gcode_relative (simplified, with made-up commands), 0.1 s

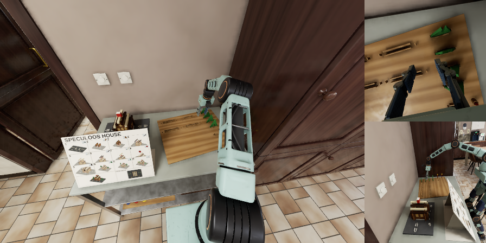R 721 -156 102, 21 3 -98, 14 -99 0, 53. Base. Camera 1 122 743, 71 -11 -70, -16 -99 0

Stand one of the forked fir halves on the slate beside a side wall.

G91 G1 X5.4 Y-17.6 Z2.7 A0.0 B-0.3 C0.5 S52.6
